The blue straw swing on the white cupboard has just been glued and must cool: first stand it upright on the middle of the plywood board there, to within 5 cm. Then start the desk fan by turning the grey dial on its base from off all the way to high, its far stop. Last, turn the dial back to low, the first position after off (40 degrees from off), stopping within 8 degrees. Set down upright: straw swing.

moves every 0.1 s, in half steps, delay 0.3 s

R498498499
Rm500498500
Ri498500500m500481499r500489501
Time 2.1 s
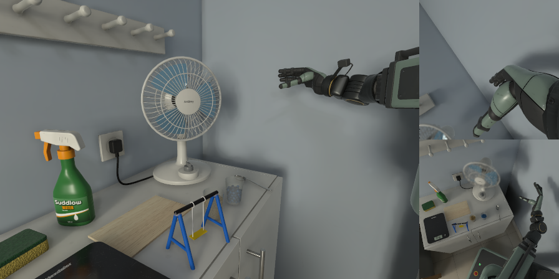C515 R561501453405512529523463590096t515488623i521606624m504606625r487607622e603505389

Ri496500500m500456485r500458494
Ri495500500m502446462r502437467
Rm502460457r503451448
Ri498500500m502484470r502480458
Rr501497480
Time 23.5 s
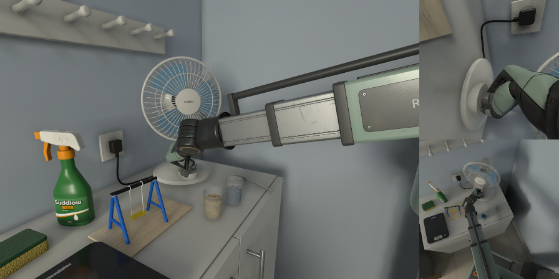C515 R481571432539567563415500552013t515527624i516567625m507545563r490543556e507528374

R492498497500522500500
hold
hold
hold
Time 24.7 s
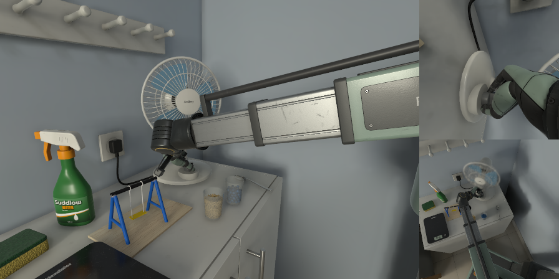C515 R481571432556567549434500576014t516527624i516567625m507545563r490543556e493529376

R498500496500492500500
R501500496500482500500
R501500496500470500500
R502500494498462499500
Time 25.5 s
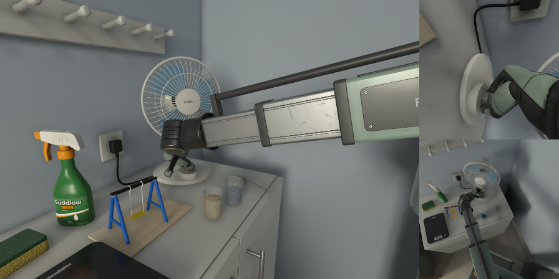C515 R481571432548566558423500564014t518527624i517567625m507545563r490543556e500528374

R504502495499458502500
R504500495500460500500
R502500497500464500500
R502500497500468500500
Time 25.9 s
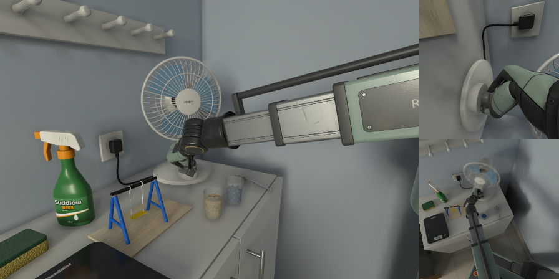C515 R482571432533567567410501543013t518528624i516567625m507545563r490543556e512528375

R502502497500472500500
R502502497500476500500
R501500498500480500500
R501500498500482500500
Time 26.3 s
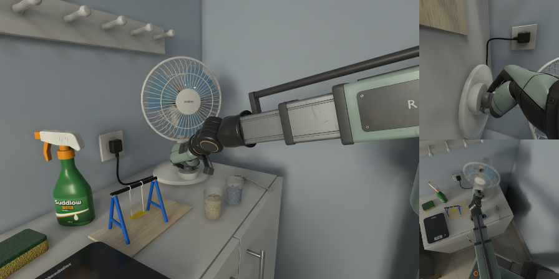C515 R482571432514567573402501518013t517528624i516567626m507545563r490543556e521528377

R501500498498484499500
R501500498498484499500
R501502498500484500500
R501502498499484502500
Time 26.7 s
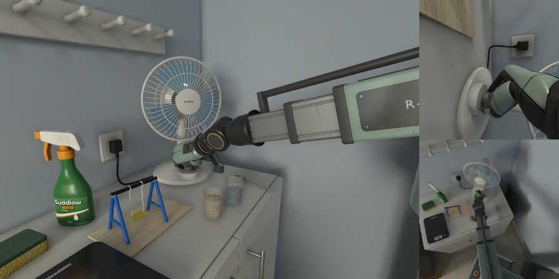C515 R482571432503566575400500504013t517528624i517567625m507545563r490543556e526527380

R502502497500484500500
R501500498498484499500
R501502498498482499500
R503500500500480500500
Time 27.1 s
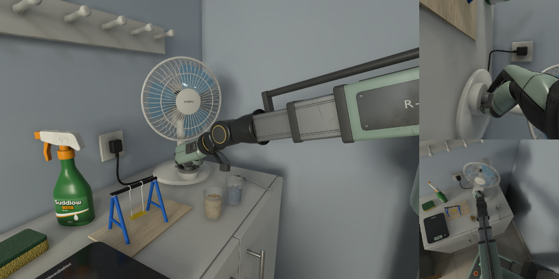C515 R482571432497566575400501495013t517528624i517567625m507545563r490543556e529527382

R504500498500478500500
R504502498500474500500
R504502498498470499500
R503500500498464499500
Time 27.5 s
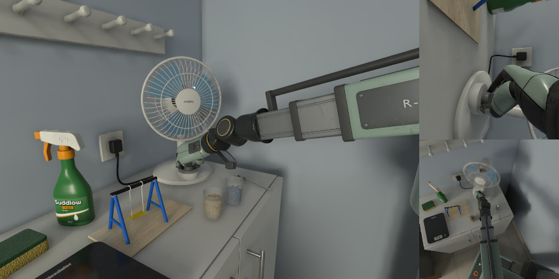C515 R482571432487567573402501482013t517528624i516567626m507545563r490543556e532527385

R504500501500460500500
R504500501500458500500
R504500501500464500500
R503500500498472499500
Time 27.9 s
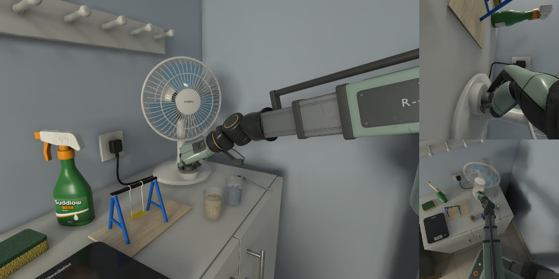C515 R482571432474567570406501465013t517528624i516567626m507545563r490543556e536527391

hold
R501500498500494500500
R501500498500498500500
hold
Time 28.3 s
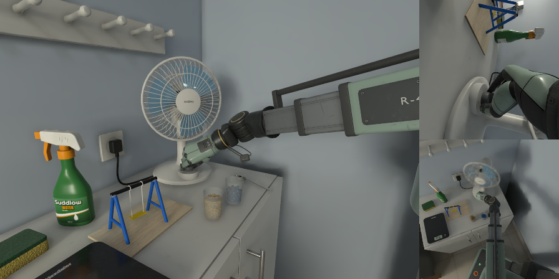C515 R482571432459567562417501444013t517528624i517567626m507545563r490543556e539528399

hold
hold
hold
hold
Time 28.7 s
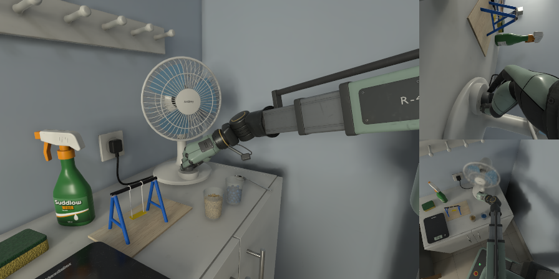C515 R482571432457567561419500442013t517528624i517567626m507545563r490543556e539528400

hold
Rt502522492i502475490
hold
hold
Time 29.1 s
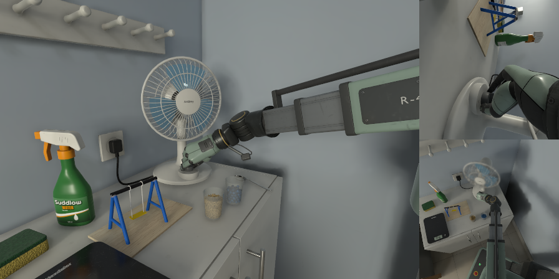C515 R482571432457567561419500441013t517528624i517567626m507545563r490543556e539528400

hold
Rt503520494i504478492
Rt501509498i502490498
Rt500499500i499500500
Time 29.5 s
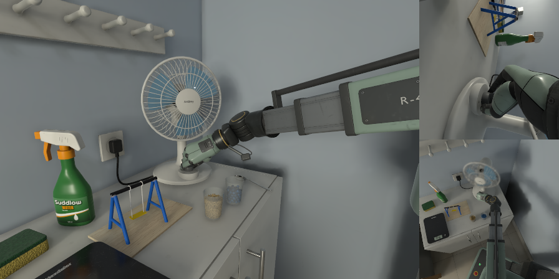C515 R482571432457567561419501441013t516528624i515567625m507545563r490543556e539528400

Ri500501500
hold
Rt500499500i500500499
Rt500498500i500501500
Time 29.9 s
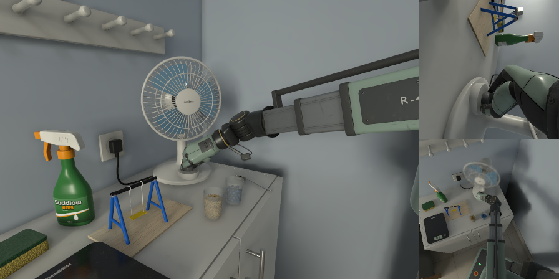C515 R482571432457567561419501441015t516527624i515568626m507545563r490543556e539528400

Rt500495500i500504500m500499502r500499502
Ri500504500m500499505r500499505
R498500499t499497500i500502500m500498507r500499505
Rm500499507r500499506
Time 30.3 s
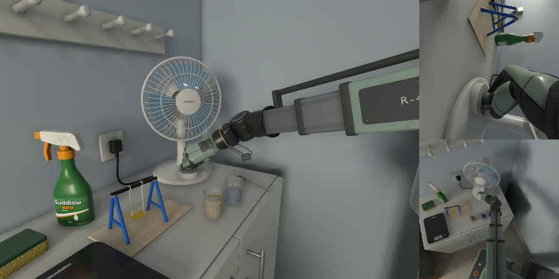C515 R482571432457567561419501442017t516526624i514570625m507545563r490543556e539528400

R503492492t499496500i500503500m499500506r500499505
R511480483r500499504
R519466469
R526454457m500500501r500500501
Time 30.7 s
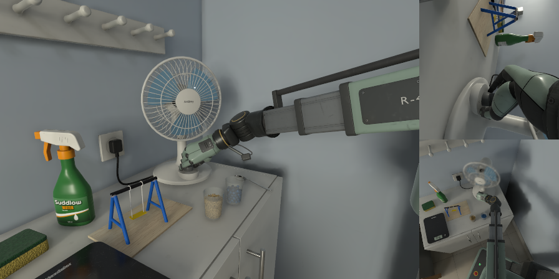C515 R482571432457567561419500442022t516521624i514573625m507543570r490541561e539528400

R532446444r500500501
R534440435
R530444437
R524454447
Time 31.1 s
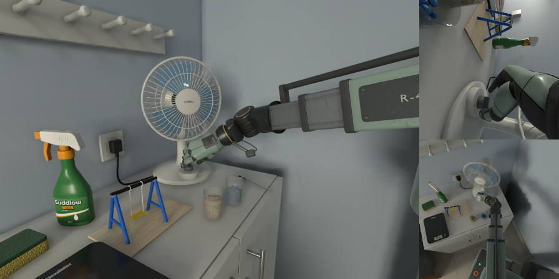C515 R485567428457567561419501442027t515518624i515576625m506543573r490540565e542523395

R513470467
R507486485
hold
hold
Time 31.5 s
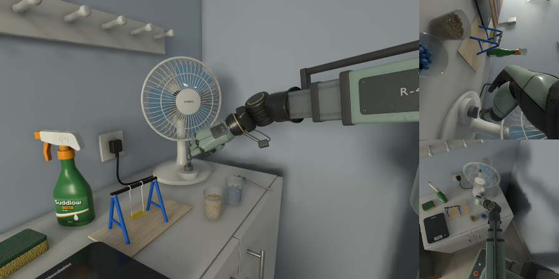C515 R491556416457567561419501442028t515517624i515577625m506543574r490540566e549514384

hold
hold
hold
hold
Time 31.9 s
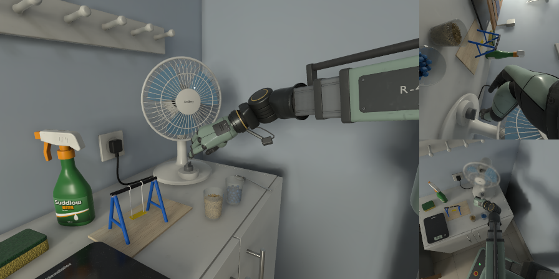C515 R492554414457567561419501442028t515517624i515577625m506543574r490540566e550513382

hold
hold
hold
hold
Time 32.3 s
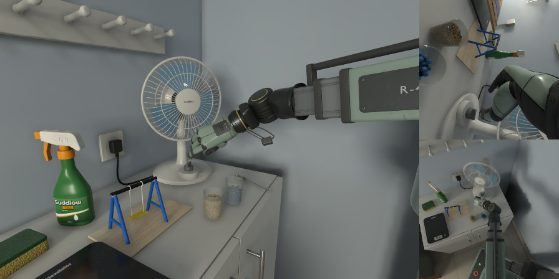C515 R492554414457567561419500442028t515517624i515577625m506543574r490540566e550513382

hold
hold
hold
hold
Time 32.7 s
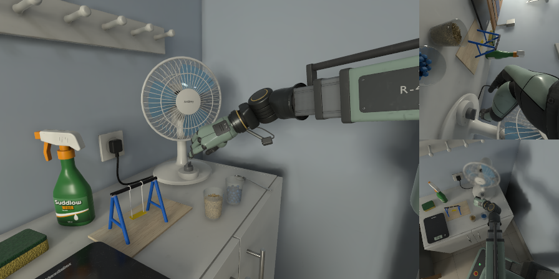C515 R492554414457567561419500442028t515517624i515577625m506543574r490540566e550513382

hold
hold
hold
hold
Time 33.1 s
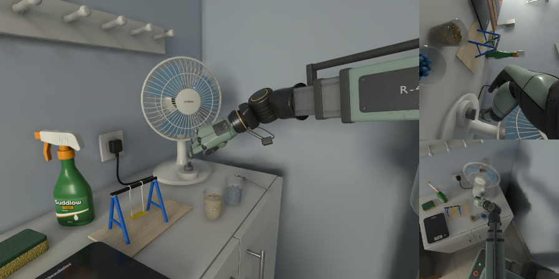C515 R492554414457567561419500442028t515517624i515577625m506543574r490540566e550513382

hold
hold
hold
hold
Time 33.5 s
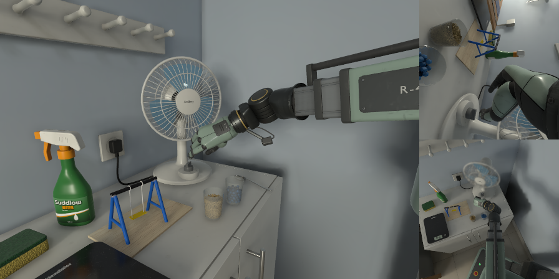C515 R492554414457567561419500442028t515517624i515577625m506543574r490540566e550513382

hold
hold
hold
hold
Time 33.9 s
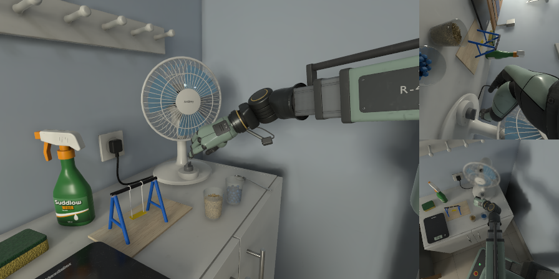C515 R492554414457567561419500442028t515517624i515577625m506543574r490540566e550513382

hold
hold
hold
hold
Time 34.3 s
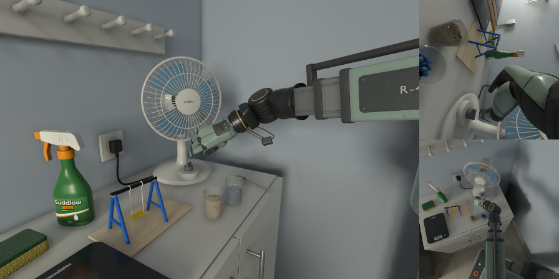C515 R492554414457567561419500442028t515517624i515577625m506543574r490540566e550513382

hold
hold
hold
hold
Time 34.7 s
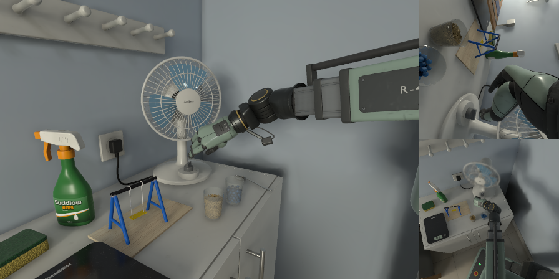C515 R492554414457567561419500442028t515517624i515577625m506543574r490540566e550513382

hold
hold
hold
hold
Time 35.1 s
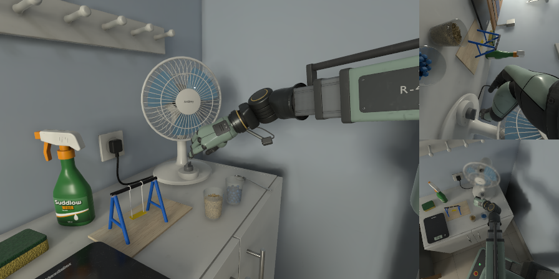C515 R492554414457567561419500442028t515517624i515577625m506543574r490540566e550513382

hold
hold
hold
hold
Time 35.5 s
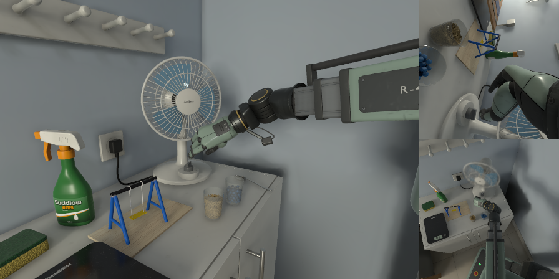C515 R492554414457567561419500442028t515517624i515577625m506543574r490540566e550513382

hold
hold
hold
hold
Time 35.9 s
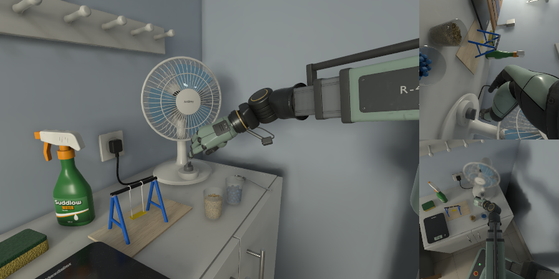C515 R492554414457567561419500442028t515517624i515577625m506543574r490540566e550513382

hold
hold
hold
hold
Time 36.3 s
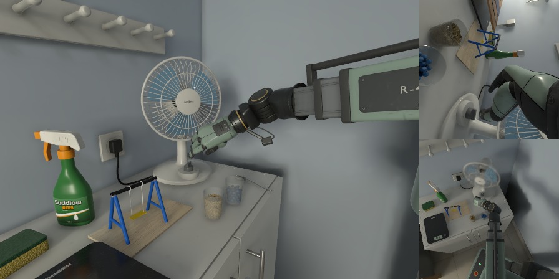C515 R492554414457567561419500442028t515517624i515577625m506543574r490540566e550513382

hold
hold
hold
hold
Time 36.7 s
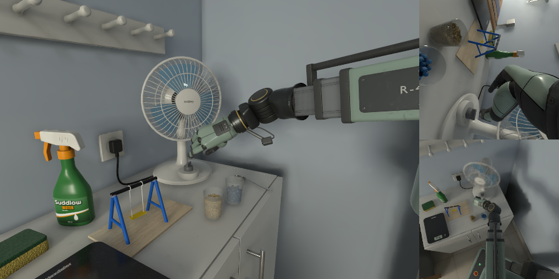C515 R492554414457567561419500442028t515517624i515577625m506543574r490540566e550513382

hold
hold
hold
hold
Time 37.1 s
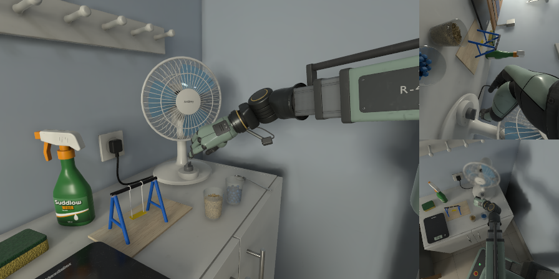C515 R492554414457567561419500442028t515517624i515577625m506543574r490540566e550513382

hold
hold
hold
hold
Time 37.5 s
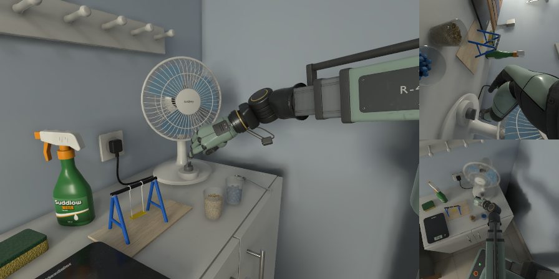C515 R492554414457567561419500442028t515517624i515577625m506543574r490540566e550513382

hold
hold
hold
hold
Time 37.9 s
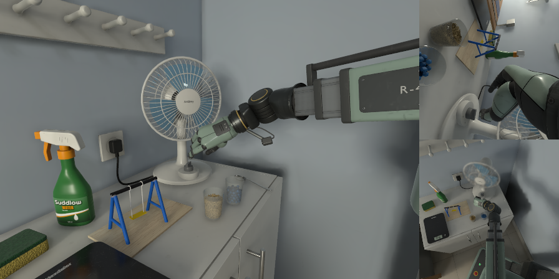C515 R492554414457567561419500442028t515517624i515577625m506543574r490540566e550513382

hold
hold
hold
hold
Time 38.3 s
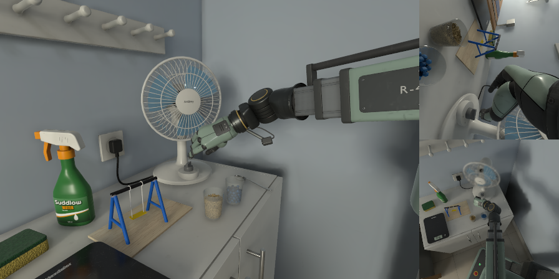C515 R492554414457567561419500442028t515517624i515577625m506543574r490540566e550513382

done
